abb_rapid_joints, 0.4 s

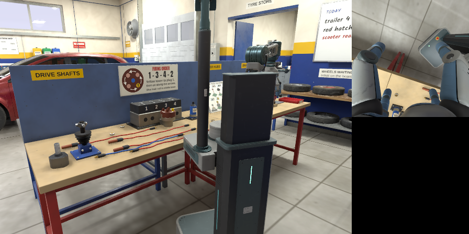R joints 91 -31 -3 93 -32 90 -119, 236 -406 286, 0 0 -100, 0 100 0, 158, tips 0 -88 158, 89 0 158, 0 89 158, -89 0 158. Torso joints 516. Base. Camera -961 538 500, 93 -26 -26, -27 -96 -1
MoveAbsJ [91.5,-30.7,-3.0,92.9,-31.9,90.1,-118.9], vmax, fine, tool0;
g_MoveTo 157.7;
Set_thumb [0.0,-88.1,157.9];
Set_index [88.7,0.0,158.0];
Set_middle [0.0,88.6,158.0];
Set_ring [-88.6,0.0,158.0];
Set_torso [515.5];
Set_base [0.0,0.0,0.0];

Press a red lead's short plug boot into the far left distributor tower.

MoveAbsJ [105.7,-57.9,8.8,81.2,-34.1,90.0,-103.7], vmax, fine, tool0;
g_MoveTo 122.0;
Set_thumb [0.0,-68.0,157.6];
Set_index [70.1,0.0,157.8];
Set_middle [0.0,70.0,157.8];
Set_ring [-70.1,0.0,157.8];
